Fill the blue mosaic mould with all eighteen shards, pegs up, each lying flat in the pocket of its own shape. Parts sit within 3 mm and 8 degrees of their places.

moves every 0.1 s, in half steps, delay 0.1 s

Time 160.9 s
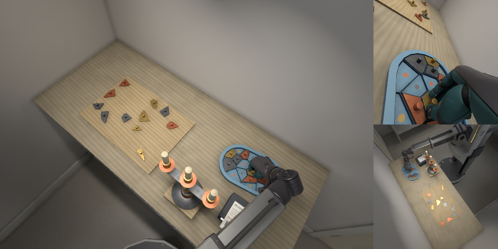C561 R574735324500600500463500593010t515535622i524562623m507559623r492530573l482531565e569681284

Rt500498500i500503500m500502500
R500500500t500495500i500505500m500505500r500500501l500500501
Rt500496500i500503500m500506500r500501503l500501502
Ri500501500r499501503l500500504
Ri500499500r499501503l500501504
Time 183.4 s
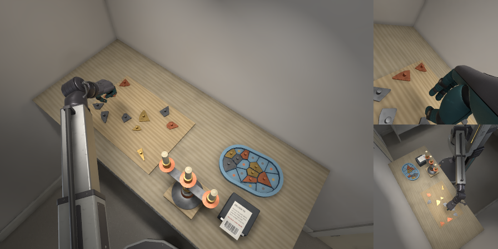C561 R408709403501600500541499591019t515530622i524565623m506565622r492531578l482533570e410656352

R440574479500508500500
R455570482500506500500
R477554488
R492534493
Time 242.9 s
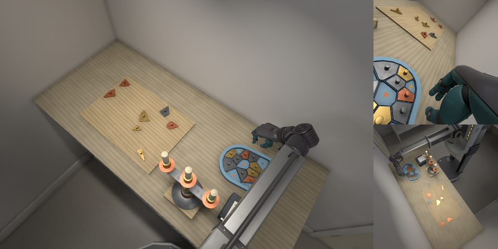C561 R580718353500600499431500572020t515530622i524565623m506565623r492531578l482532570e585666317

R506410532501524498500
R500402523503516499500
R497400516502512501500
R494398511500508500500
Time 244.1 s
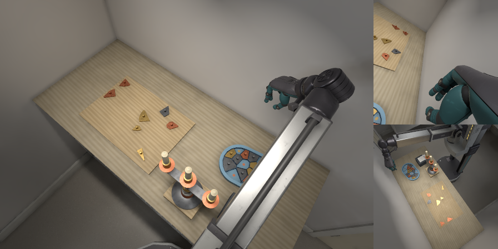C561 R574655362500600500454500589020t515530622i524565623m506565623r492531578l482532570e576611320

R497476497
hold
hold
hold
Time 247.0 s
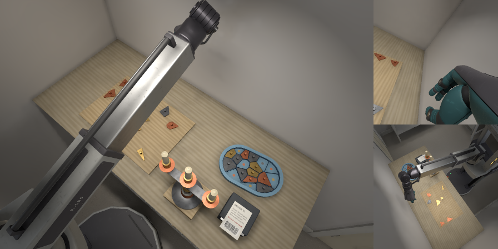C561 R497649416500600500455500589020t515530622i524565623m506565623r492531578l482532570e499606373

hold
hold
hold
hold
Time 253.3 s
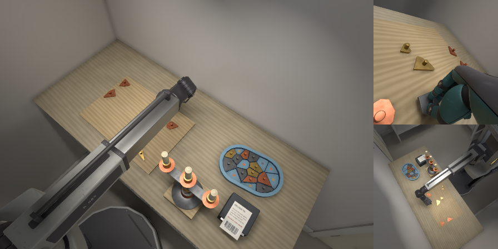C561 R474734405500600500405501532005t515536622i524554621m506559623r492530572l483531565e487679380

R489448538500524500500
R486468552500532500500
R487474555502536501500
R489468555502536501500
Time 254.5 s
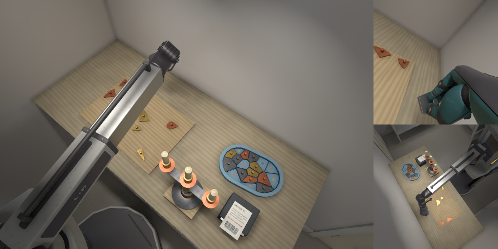C561 R466697436500600500451500587005t515536622i524554621m506559623r492530572l483531565e472648392

R495410526500536500500
R495410521500536500500
R495408515502536501500
R494408511502536501500
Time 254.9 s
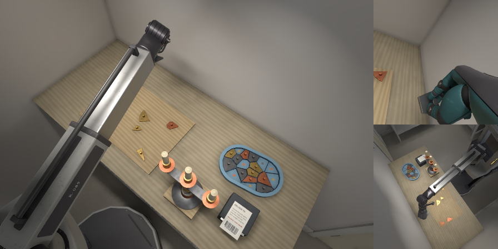C561 R465680442500600500474500597005t515536622i524554621m506559623r492530572l483531565e465631394

R495412507500534500500
R495420502500532500500
R496442499500524500500
R499462497500514500500
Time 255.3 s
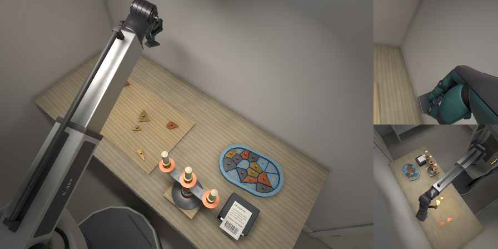C561 R463658444499600500504500600005t515536622i524554621m506559623r492530572l483531565e457615394

R501482498
hold
R503500499501500498500
hold
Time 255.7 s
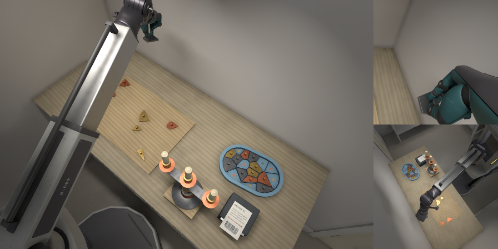C561 R463653444499600500510500599005t515536622i524554621m506559623r492530572l483531565e455610394

hold
hold
B500497500
B501491500
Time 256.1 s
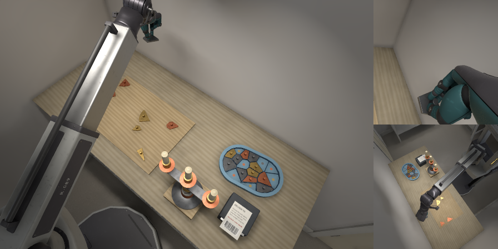C561 R463654444500600500510500599005t515536622i524554621m506559623r492530572l483531565e455610393

B502485500
B503479500
B504472500
B505466500
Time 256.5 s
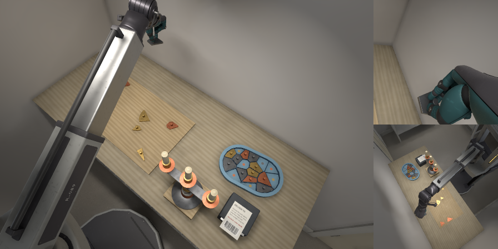C561 R468654439500600500510500599005t515536622i524554621m506559623r492530572l483531565e460610389

B506461500
B506455499
B507450499
B508447500
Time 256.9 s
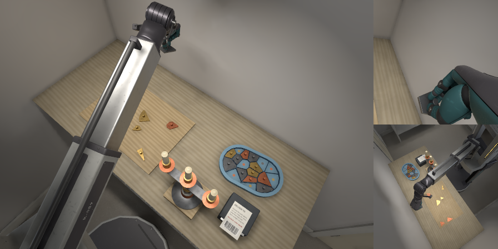C561 R481654429500600500510500599005t515536622i524554621m506559623r492530572l483531565e473610378

B508443500
B508438500
B509435500
B509432499
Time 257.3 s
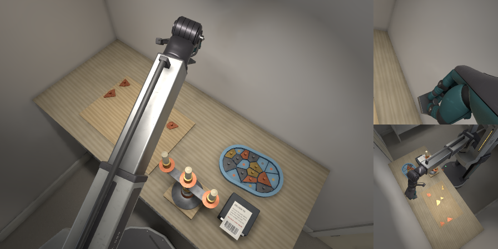C561 R503654410500600500510500599005t515536622i524554621m506559623r492530572l483531565e493610361

B509431499
B510430500
B510429500
B510428499
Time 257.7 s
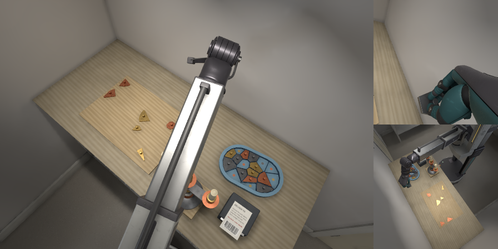C561 R527654390500600500510500599005t515536622i524554621m506559623r492530572l483531565e516610342

B510428499
B510430500
B509433500
B509435500
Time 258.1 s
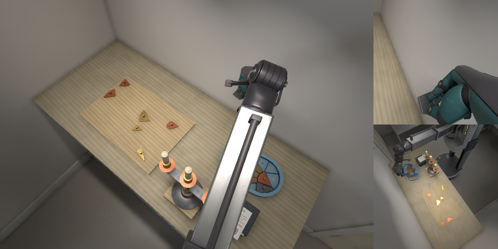C561 R549654371500600500511500599005t515536622i524554621m506559623r492530572l483531565e541610321

B509437500
B508440499
B508444499
B507448500
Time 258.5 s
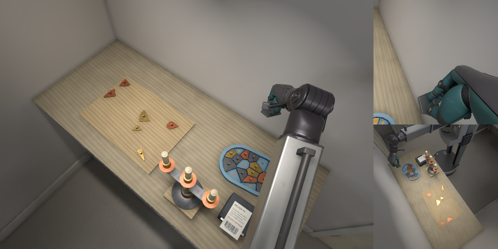C561 R571654353500600500511500599005t515536622i524554621m506559623r492530572l483531565e563610302

B506453500
B506458500
B506464500
B504469500
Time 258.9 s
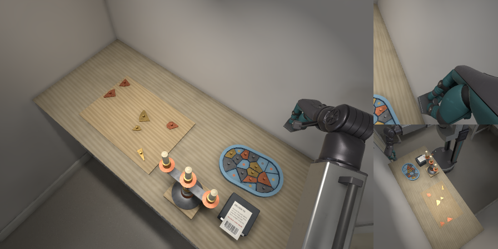C561 R589654338500600500511500599005t515536622i524554621m506559623r492530572l483531565e579610289

B503475500
B503481500
B502488499
B501494499
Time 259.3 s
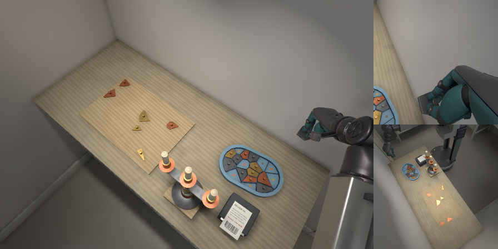C561 R596653331500600501511499599005t515536622i524554621m506559623r492530572l483531565e588610281

hold
hold
hold
hold
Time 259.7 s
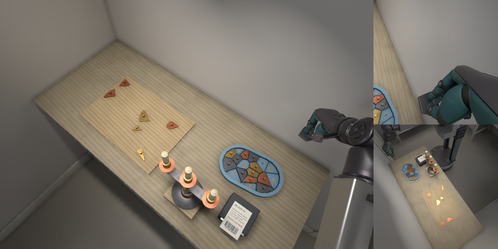C561 R597654331500600500511500599005t515536622i524554621m506559623r492530572l483531565e589610280

R505506504500504500500
R505518510500510500500
R506534519500520500500
R508546524500528500500
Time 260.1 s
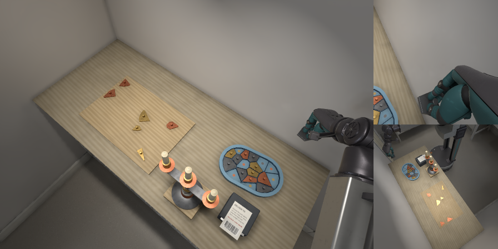C561 R598657332500600500516500599005t515536622i524554621m506559623r492530572l483531565e589612281

R508556526500532500500
R506558525500534500500
R505560523500536500500
R503560520502536501500
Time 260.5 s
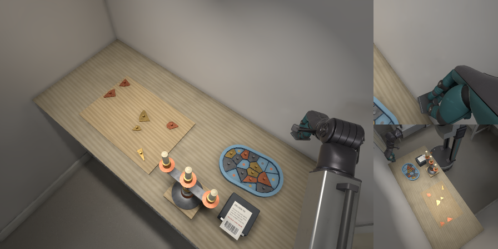C561 R599669338500600500540500591005t515536622i524554621m506559623r492530572l483531565e584622287

R501560515503536499500
R500560513501536498500
R497560509500534500500
R494560506500534500500
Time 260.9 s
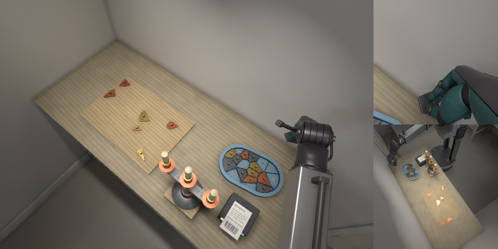C561 R599683342500600500564500577005t515536622i524554621m506559623r492530572l483531565e578634293

R493558502500534500500
R492560497500534500500
R489560496498534499500
R487560493498536499500
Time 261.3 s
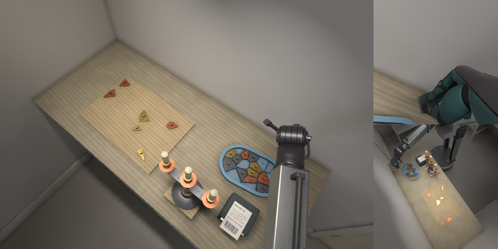C561 R597696342500600501582500558005t515536622i524554621m506559623r492530572l483531565e571646298

R484562490500536500500
R481560487500534500500
R480560484500534500500
R478560484500534500500
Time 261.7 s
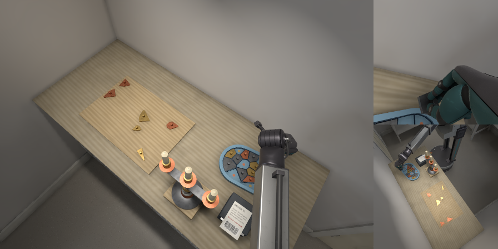C561 R593710340500600500594500533005t515536622i524554621m506559623r492530572l483531565e564658302

R478568484498530499500
R482570485497524501500
R489554490499514502500
R496534494500506500500
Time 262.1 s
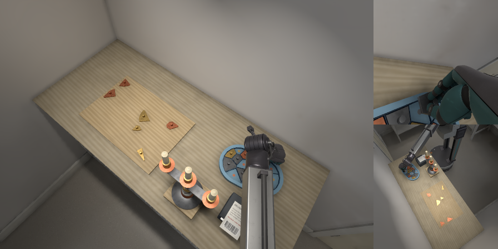C561 R588725337500600500599500513005t515536622i524554621m506559623r492530572l483531565e557671304

R501516498
R502506501
hold
R503500499
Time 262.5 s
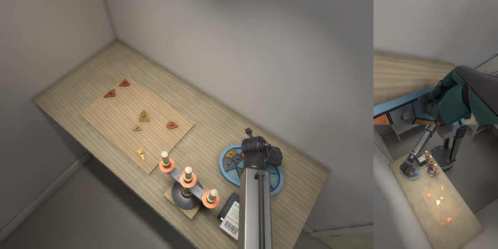C561 R588728336500600500599500512005t515536622i524554621m506559623r492530572l483531565e557675305

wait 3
R503504499500502500500
R503508497
R501510496500502500500
R501510496
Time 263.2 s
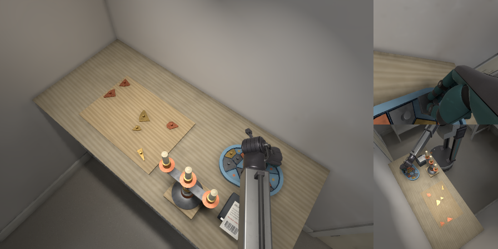C561 R588730336500600500599500511005t515536622i524554621m506559623r492530572l483531565e557676305

R503510499
R503510499
R503510499
R502510501
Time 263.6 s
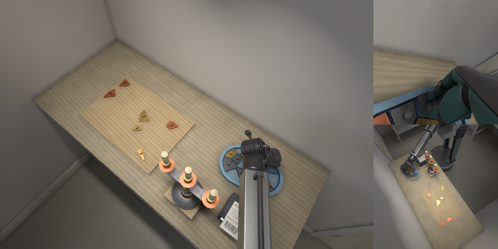C561 R588732336500600500599500510005t515536622i524554621m506559623r492530572l483531565e557679305

R502510501
R501510498
R501510498
R503508499
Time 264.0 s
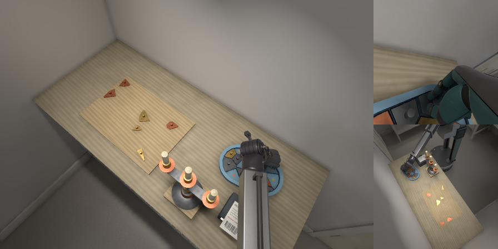C561 R588735336501600500599499510005t515536622i524554621m506559623r492530572l483531565e557681305

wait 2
Rt499502500m500499500
Rt500501500
Rt500500499i500501500m500501500r500500501
Rt500499500r500500501
Rm500501500r500500499
Rt500499500i500502500m500501500r500500499
Rt500497500i500503501m500503500
Rt500493500i500508502m500506500r500500501l500500501
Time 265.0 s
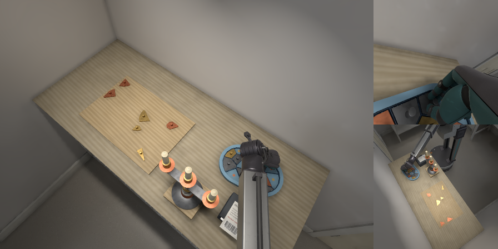C561 R588736336500600500599500510008t515535622i524556621m506560623r492530573l483531565e557682305

Rt500492500i500509502m500505500r499501503l500500502
Rt500493500m500502500l500500504
Ri500503500r499501503
Rt500499500r500500502l500501502
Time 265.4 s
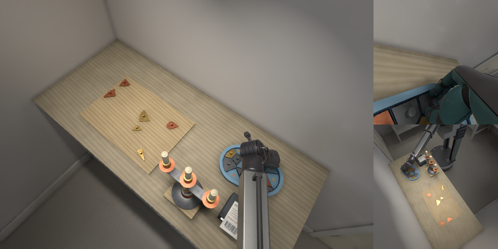C561 R588736336500600500599500510022t515528622i524564623m506565623r492531575l482531567e557682305

Rt500503500r500500502l500501502
R502488501501502503500l500501502
R502472501l500501502
R500448500
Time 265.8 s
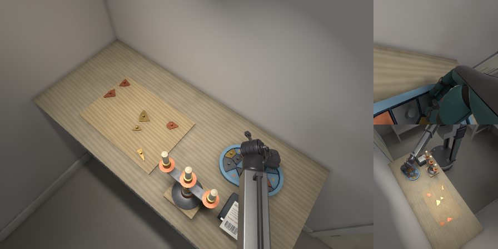C561 R588734336500600500600500509021t515529622i524565623m506565623r491531578l482532570e557681305

R500424500
R496410501
R493404502500502500500
R491402501500504500500
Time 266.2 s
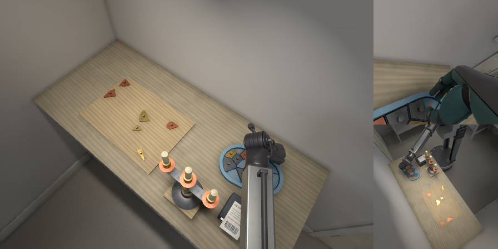C561 R587717336499600501600500509020t515530622i524565623m506565623r491531578l482532570e556667305

R489400500
R488402498500502500500
R487402493500504500500
R486404491
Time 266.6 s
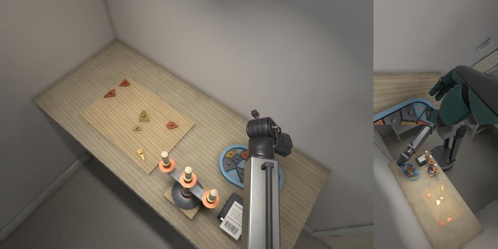C561 R584695336500600501600500507020t515530622i524565623m506565623r491531578l482532570e554648305

R485404488497504501500
R486402485
R487402483500502500500
R481414483500504500500
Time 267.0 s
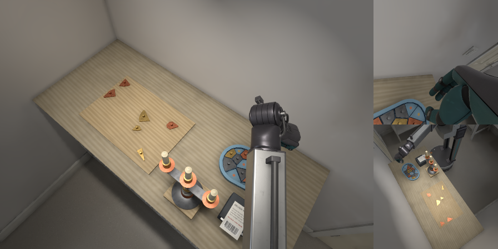C561 R580673333499600500600501504020t515530622i524565623m506565623r491531578l482532570e551629304

R473426486500508500500
R471450492500508500500
R474474495500506500500
R488492498
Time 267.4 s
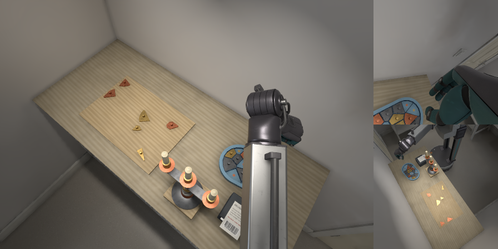C561 R575660331500600501600500500020t515530622i524565623m506565623r491531578l482532570e545615302

R498498499
hold
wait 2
B500501500
B499504500
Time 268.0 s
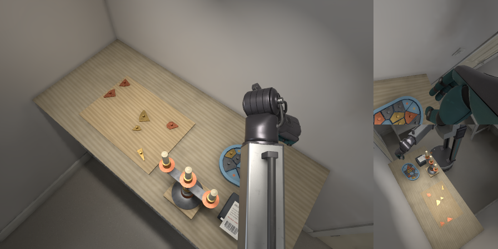C561 R573659331500600501600500498020t515530622i524565623m506565623r491531578l482532570e543614303

B499508500
R500500500500502500500 B498512500
B497516500
B497519500
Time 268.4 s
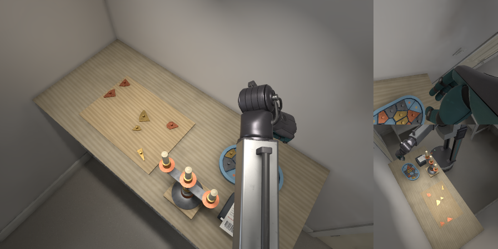C561 R569659333500600501600500498020t515530622i524565623m506565623r491531578l482532570e541614305

B497522500
B496526500
B495529500
B494532500
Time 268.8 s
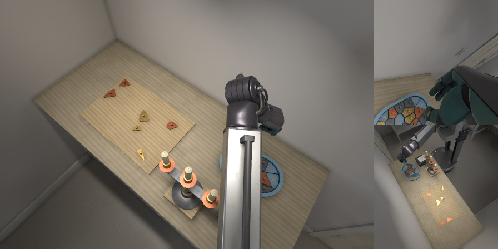C561 R561659340500600501600500498020t515530622i524565623m506565623r491531578l482532570e533614311

B494535500
B494538499
B493540499
B493543500
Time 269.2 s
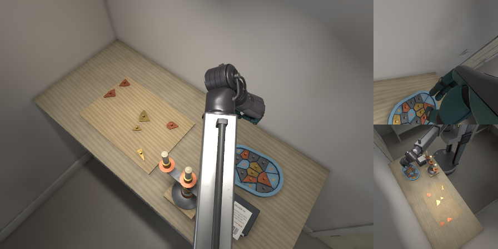C561 R549659350500600501600500497020t515530622i524565623m506565623r491531578l482532570e521614321

B493545500
B492548500
B492550500
B492551500
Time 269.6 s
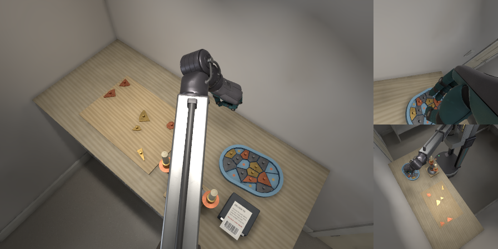C561 R533659363500600501600500497020t515530622i524565623m506565623r491531578l482532570e505614334

B491552500
B491554499
B491556499
B491556500
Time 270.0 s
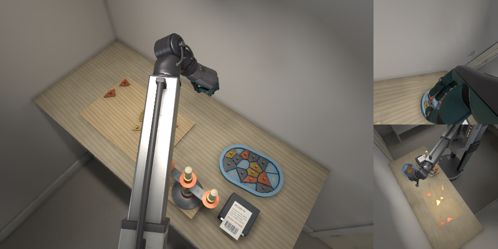C561 R515659378500600501600500497020t515530622i524565623m506565623r491531578l482532570e487614349

B491557500
B490557500
B490558500
B491556500
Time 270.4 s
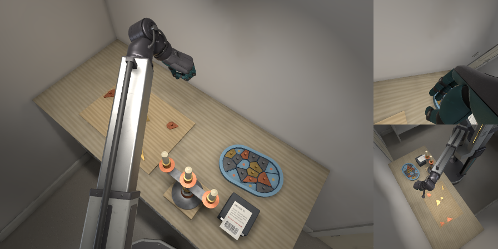C561 R497659393500600501600500497020t515530622i524565623m506565623r491531578l482532570e468614365

B491556500
B490557499
B491556499
B491555500
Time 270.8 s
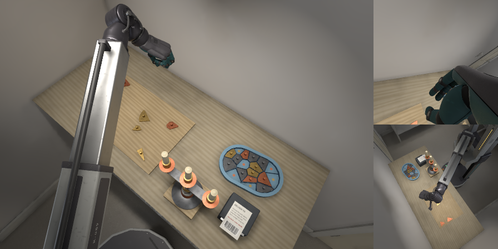C561 R478659409500600501600500497020t515530622i524565623m506565623r491531578l482532570e448614381

B491554500
B491552500
B492550500
B492549500
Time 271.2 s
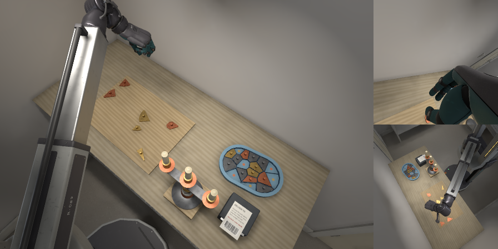C561 R456659426500600501600500497020t515530622i524565623m506565623r491531578l482532570e429614396

B492548500
B493545499
B493543499
B493540500
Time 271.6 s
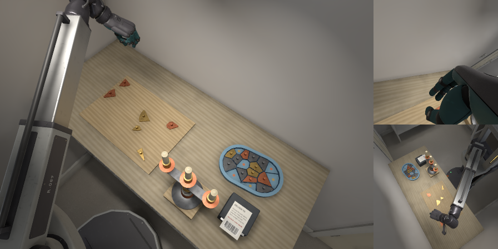C561 R442659438500600501600500497020t515530622i524565623m506565623r491531578l482532570e413614410

B494537500
B495534500
B495531500
B495529500
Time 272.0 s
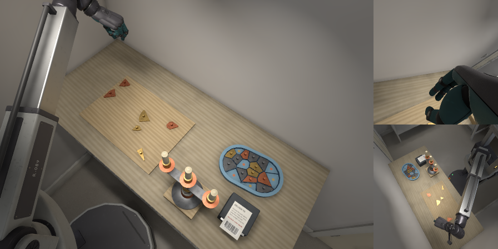C561 R428659449500600501600500497020t515530622i524565623m506565623r491531578l482532570e400614420

B496525500
B496521500
B497518500
B498515500
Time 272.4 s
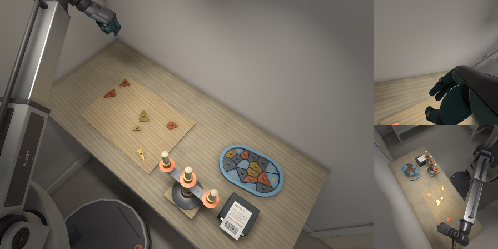C561 R420659456500600501600500497020t515530622i524565623m506565623r491531578l482532570e391614428

B498511500
B498508500
hold
hold
